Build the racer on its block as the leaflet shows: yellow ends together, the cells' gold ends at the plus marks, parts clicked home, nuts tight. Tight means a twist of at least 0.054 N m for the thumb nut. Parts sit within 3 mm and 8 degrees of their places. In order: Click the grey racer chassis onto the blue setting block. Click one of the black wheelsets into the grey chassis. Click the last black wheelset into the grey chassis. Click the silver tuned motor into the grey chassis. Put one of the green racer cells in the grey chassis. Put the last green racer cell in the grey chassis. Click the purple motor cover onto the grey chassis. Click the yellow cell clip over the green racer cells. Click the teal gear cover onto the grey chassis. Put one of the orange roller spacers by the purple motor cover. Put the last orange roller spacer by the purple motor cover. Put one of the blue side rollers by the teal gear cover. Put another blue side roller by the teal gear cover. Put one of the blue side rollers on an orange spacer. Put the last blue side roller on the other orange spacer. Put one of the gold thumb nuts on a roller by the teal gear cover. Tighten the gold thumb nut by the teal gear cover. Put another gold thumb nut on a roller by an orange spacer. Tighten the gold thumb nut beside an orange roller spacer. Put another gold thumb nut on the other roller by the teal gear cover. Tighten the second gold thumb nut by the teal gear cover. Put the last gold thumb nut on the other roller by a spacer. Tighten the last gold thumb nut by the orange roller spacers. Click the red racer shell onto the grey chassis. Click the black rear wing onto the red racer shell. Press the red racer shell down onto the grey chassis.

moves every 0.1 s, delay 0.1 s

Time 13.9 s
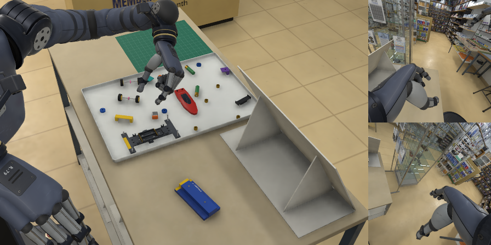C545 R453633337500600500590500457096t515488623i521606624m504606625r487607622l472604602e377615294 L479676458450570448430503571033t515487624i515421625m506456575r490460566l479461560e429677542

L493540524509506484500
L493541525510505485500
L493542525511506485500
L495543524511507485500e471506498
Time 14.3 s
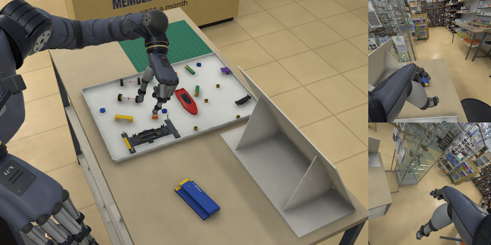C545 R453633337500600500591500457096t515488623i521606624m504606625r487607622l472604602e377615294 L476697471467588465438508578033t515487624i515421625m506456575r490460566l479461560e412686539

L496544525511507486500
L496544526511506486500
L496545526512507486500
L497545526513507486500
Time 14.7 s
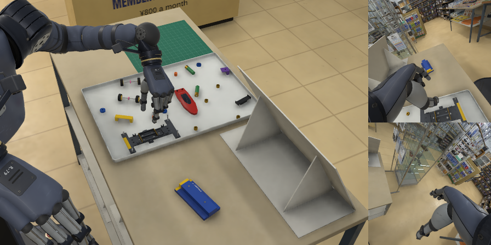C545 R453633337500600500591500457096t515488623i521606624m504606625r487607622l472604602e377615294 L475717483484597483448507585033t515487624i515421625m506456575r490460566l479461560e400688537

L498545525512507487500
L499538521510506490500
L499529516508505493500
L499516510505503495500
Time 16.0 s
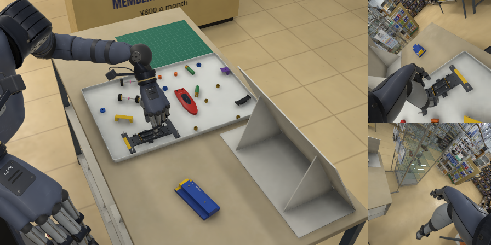C545 R453633337500600500590500457096t515488623i521606624m504606625r487607622l472604602e377615294 L476740494500600500457500590033t515487624i515421625m506456575r490460566l479461560e392690534

L500514500
L500510500
L500509500
L500508500
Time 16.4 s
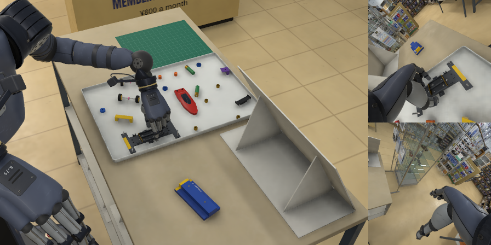C545 R453633337500600500590500457096t515488623i521606624m504606625r487607622l472604602e377615294 L476745494500600500457500590033t515487624i515421625m506456575r490460566l479461560e392692533

L500505500
Li499499500
hold
Lt499499500i499498500
Lt500498500
L500502500
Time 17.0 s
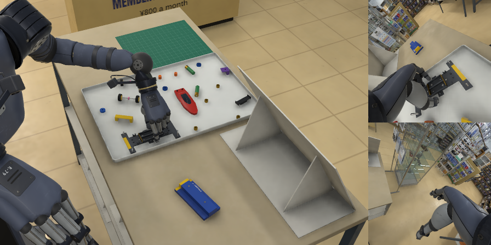C545 R453633337500600500590500457096t515488623i521606624m504606625r487607622l472604602e377615294 L476746493500600500457500590033t515487624i515421625m506456575r490460566l479461560e392692533

L500500500t500495500i500503500
Li500505500
Lt500495500
Lt500495500i500504500
Li500504500
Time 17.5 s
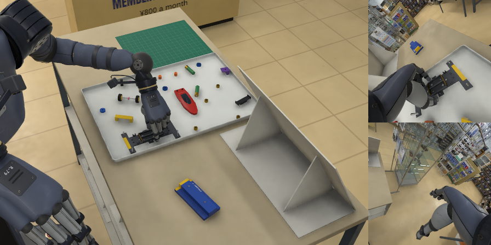C545 R453633337500600500590500457096t515488623i521606624m504606625r487607622l472604602e377615294 L476746493500600500457500590028t515483624i515424625m506456575r490460566l479461560e392692533

Lt500496500i500504500
Lt500496500i500504500
Lt500495500i500499500
Lt500496499i500503499m500500499r500500499l500500499
Lt500492498i501509498m500500497r500500497l500500498
Lt501487497i502515497l501500497
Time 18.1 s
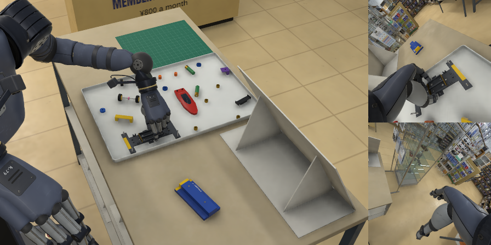C545 R453633337500600500590500457096t515488623i521606624m504606625r487607622l472604602e377615294 L475745493500600500457500590022t515479624i515427625m506456574r490460566l479461560e392692533

L500500500m500500497r500500497
Lt501486497m500500497r500500497l501499497
Lm500500497r500500497
Lm500500497r500500497l500500498
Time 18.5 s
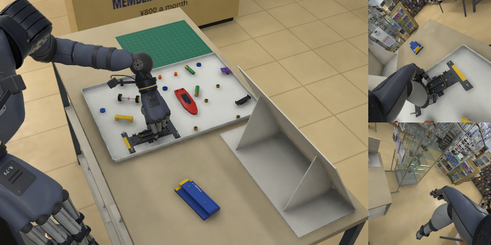C545 R453633337500600500590500457096t515488623i521606624m504606625r487607622l472604602e377615294 L475746493500600500457500590021t515478624i516429625m506456570r490460562l479461556e391692533

Li501513497m500500497r500500497l500500498
hold
L500498500m500500497r500499497l500499498
L500491500
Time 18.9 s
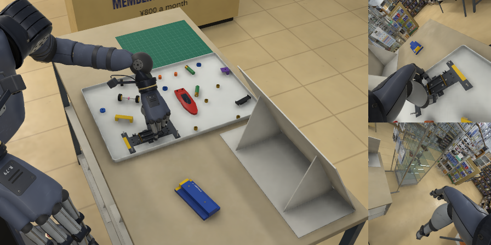C545 R453633337500600500590500457096t515488623i521606624m504606625r487607622l472604602e377615294 L475746493500600500457500590021t515478624i515429625m506456567r491460559l479460554e391692533

L501482499m500500497l500499498
L503475492500504500500m500499498r499499499
L507473483500510500500
L514480469500518500500
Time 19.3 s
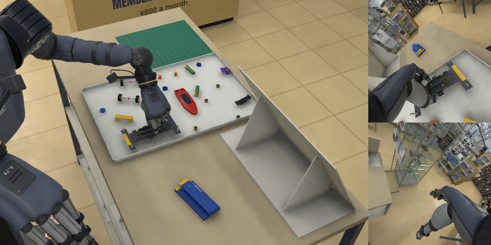C545 R453633337500600500590500457096t515488623i521606624m504606625r487607622l472604602e377615294 L476737491500600500461500592021t515478624i515429625m506456563r490459557l479459552e396689536

L519489457500524501500r500499499l500499499
L521493453500526501500
L521494452500527500500
L520496452500528500500e563505478
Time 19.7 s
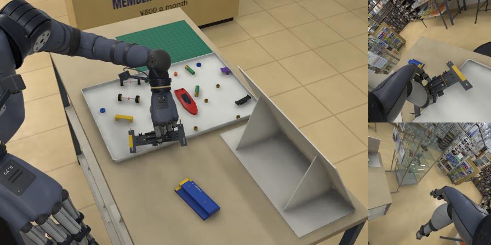C545 R453633337500600500590500457096t515488623i521606624m504606625r487607622l472604602e377615294 L484732473499600501496499600021t515478624i515429625m506455563r490458556l478458551e422688535

L520497451499528500500e560510466
L521499450499527500500e555512457
L521500451499527499500e551511451
L521501451499528499500
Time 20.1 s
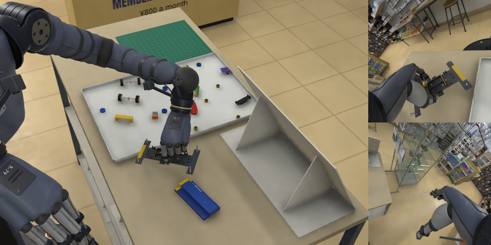C545 R453633337500600500590500457096t515488623i521606624m504606625r487607622l472604602e377615294 L493732452499600501536499593021t515478624i515429625m506455563r490458556l478458551e447693518

L521501452499527500500
L519501456500524500500
L515501463500521499500
L511501473500515499500
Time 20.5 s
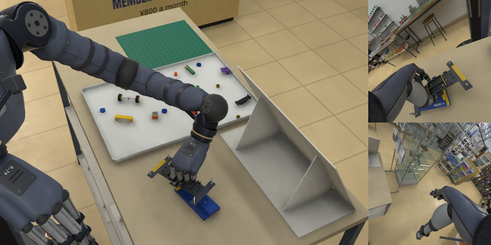C545 R453633337500600500590500457096t515488623i521606624m504606625r487607622l472604602e377615294 L501733432499600500569500572021t515478624i515429625m506455563r490458556l478458551e463692495

L508501482500510500500
L504500491500505500500
hold
hold
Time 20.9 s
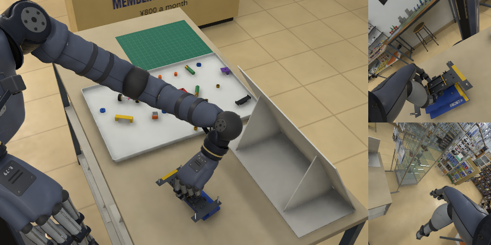C545 R453633337500600500590500457096t515488623i521606624m504606625r487607622l472604602e377615294 L504733426500600501578500563021t515478624i515429625m506455563r490458556l478458551e467691487

L506502503499500499500
L512505506
L516508507
L516511507
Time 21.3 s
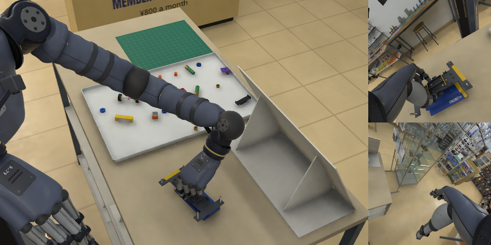C545 R453633337500600500590500457096t515488623i521606624m504606625r487607622l472604602e377615294 L508734427500600500578500563021t515478624i515429625m506455563r490458556l478458551e468689487

L510511505
L504508502
L500507500
L500506500
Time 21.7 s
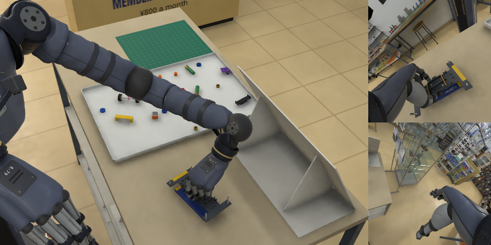C545 R453633337500600500590500457096t515488623i521606624m504606625r487607622l472604602e377615294 L511738429500600500578500563021t515478624i515429625m506455563r490458556l478458551e469689485

hold
L500501500
hold
hold
L500504500t502483496i503517496l500500501
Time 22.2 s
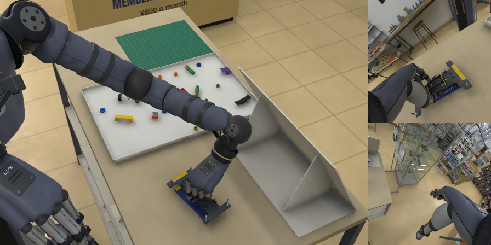C545 R453633337500600500590500457096t515488623i521606624m504606625r487607622l472604602e377615294 L511740429500600500578500563021t515478624i515429625m506455563r490458556l478458551e469689485

L500508500t503471491i504529491m500500501r500500501
L500510500t504463487i506536486
L500512501t504463486i506536485m500499500r500499500
L500512501t504462485i507536485m500500499
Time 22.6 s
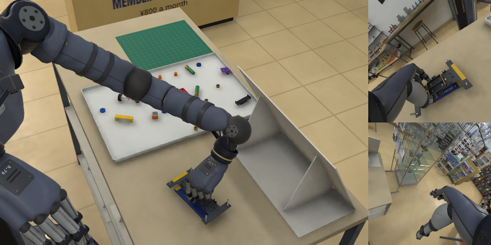C545 R452633337500600500591500457096t515488623i521606624m504606625r487607622l472604602e377615294 L511741429501600499578500563020t515478624i514430624m506455564r490458557l478458551e469689484

Ll501500499
hold
hold
L500513501
L500515501
